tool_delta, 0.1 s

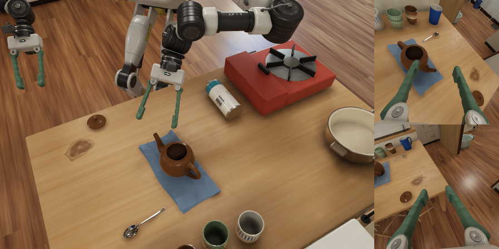R -529 687 739, 16 58 -80, -98 0 -19, 50. L -93 693 584, -25 65 -72, -97 -13 22, 95. Camera 1559, 0 78 63, 100 0 0

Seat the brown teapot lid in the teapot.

R500500500 L488542494487499514488
